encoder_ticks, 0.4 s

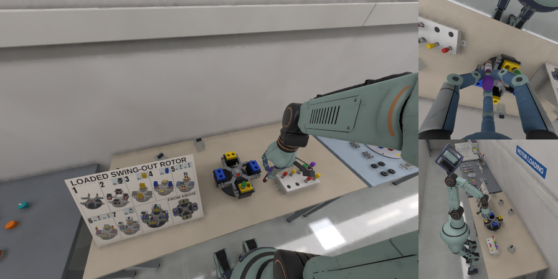R joints 23 -12 133 4 51 -103, 254 -111 216, 1 -1 -100, 21 98 -1, 11, tips 0 -14 146, 11 7 146, -11 6 146. Torso joints 255. Base. Camera 51 189 683, 66 -19 -73, -27 -96 0
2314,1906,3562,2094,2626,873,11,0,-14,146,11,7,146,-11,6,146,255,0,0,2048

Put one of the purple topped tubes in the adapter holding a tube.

2179,1874,3565,2073,2650,887,0,0,-7,144,3,2,142,-2,2,142,255,0,0,2048
